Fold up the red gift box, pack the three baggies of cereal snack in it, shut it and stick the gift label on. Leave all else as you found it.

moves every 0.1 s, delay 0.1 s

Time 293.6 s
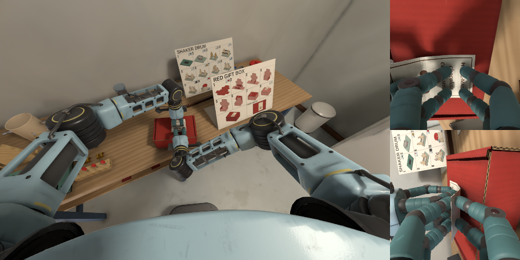C556 R482634339489537592504593463000t518493631i519507631m481507631r481493631e555580305 L478637356500600506487494599011t519514631i519487631m481487631r481514631e427568297 E495556

Rt500492500i500507499m500507499r500492499
Ri500506499m500508500r500492500 Lm500486504
Ri500505499m500505500r500496500 Li500486504
Ri500504499r500498501 L500509497
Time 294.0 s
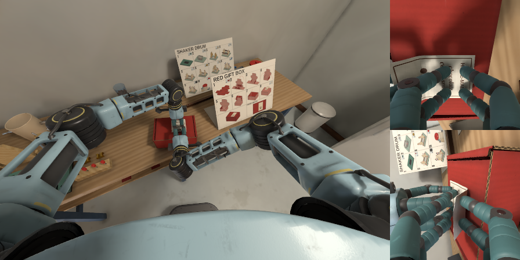C556 R482634339488537592504593463012t518486631i519515631m481514631r481486630e555580305 L478637356500600506487494599011t519514631i519487631m481487631r481514631e427568297 E495556

Rr500498501 Li500486504m500486504
Rt500498501i500504500
R501501498r500497502
R501501496t500497501
R501501495i500505501m500502501r500497501
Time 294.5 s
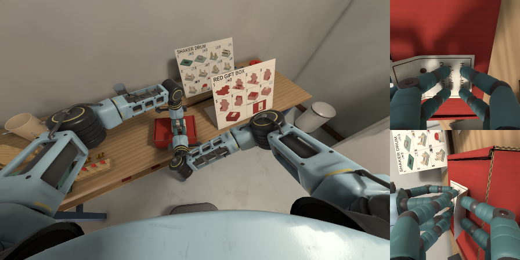C556 R482634339488537592504593463014t518485631i519515630m481515631r481485631e555580305 L478637356500600506487494599012t519514631i519486631m481486631r481514631e427568297 E495556

R501501493t500499500
R501501492t500501500i500504502r500500499
R501501491i500504502
R501500490
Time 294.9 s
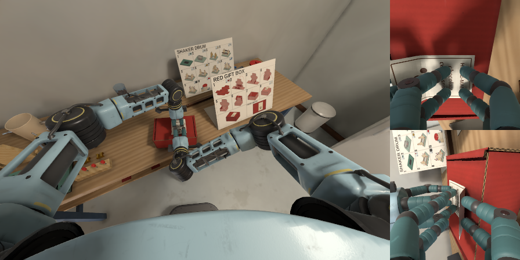C556 R482634337488537592504593463018t518483631i519517630m481517631r481483632e555580304 L478637356500600506487494599012t519514631i519486631m481486631r481514631e427568297 E495556

R501500489i500502501m500499500r500501500
R502500489i500501501
R502500488 Lm500485503
R502500487i500498500 Li500485504
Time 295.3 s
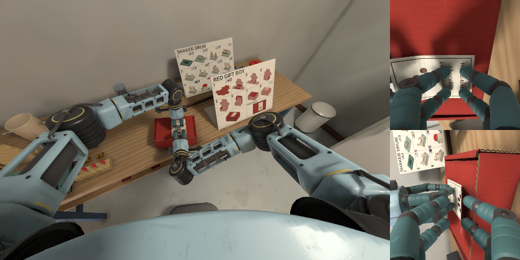C556 R483634334489537592504593463019t518484631i519519632m481516631r481484631e555581304 L478637356500600506487494599012t519514631i519486631m481486631r481514631e427568297 E495556

R501500487i500497499
R501500491i500497499
hold
hold
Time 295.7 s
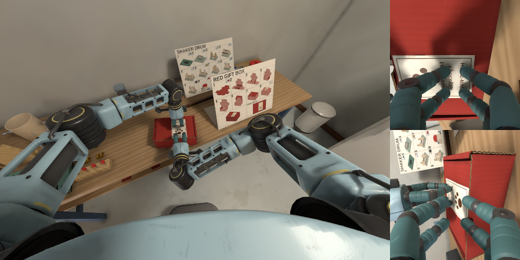C556 R483634330488537592504593463017t518484631i519517631m481516631r481484631e554582304 L478637356500600506487494599012t519514631i519486631m481485631r481514631e427568297 E495556

R500500499
Lm500487503
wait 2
Lm500487504
hold
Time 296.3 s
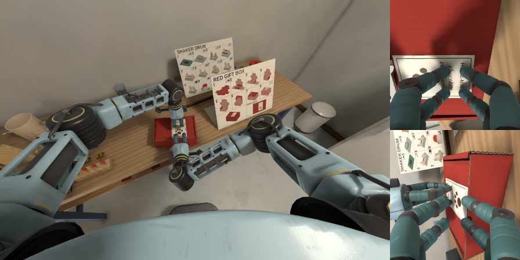C556 R483634329489537592504593463016t518484631i519516631m481516631r481484631e554582303 L478637356500600506487494599012t519514631i519486631m481485631r481514631e427568297 E495556

Lm500488504
hold
hold
R504497493499501500500
R510492486498503502500e503498501
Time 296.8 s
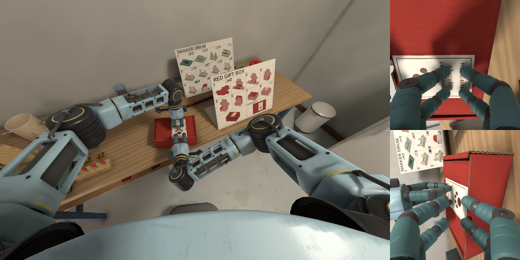C556 R483634329489537592504593463016t518484631i519516631m481516631r481484631e554582303 L478637356500600506487494599012t519514631i519486631m481485631r481514631e427568297 E495556

R523483484494508505500
R536474487490513508500
R548469493486518511500 Lm500488503
R555467499484521512500 Li500484504
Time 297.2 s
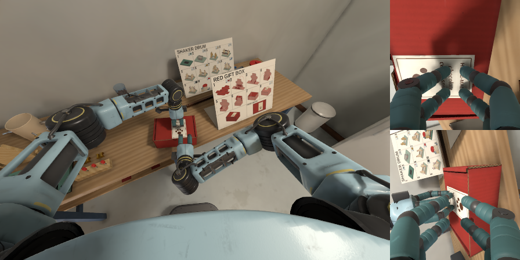C556 R491629325494544590496590456016t518484631i519516631m481516631r481484631e559581304 L478637356500600506487494599012t519514631i519486631m481485631r481514631e427568297 E495556

R560470507484523513500 Lm500489503
R563475514484524513500
R565478518484524513500
R565479520483524513500
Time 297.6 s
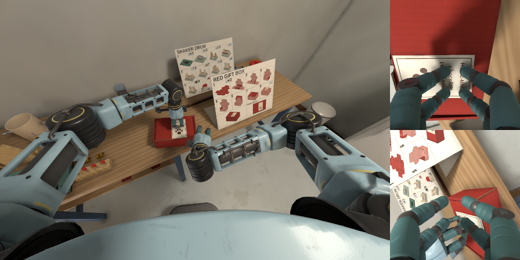C556 R510620327508560580471578444016t518484631i519516631m481516631r481484631e576578303 L478637356500600506487494599012t519514631i519486631m481485631r481514631e427568297 E495556

R564480520484523513500
R560481519485522512500
R551484516487518510500
R539488512490514508500 Lm500490503
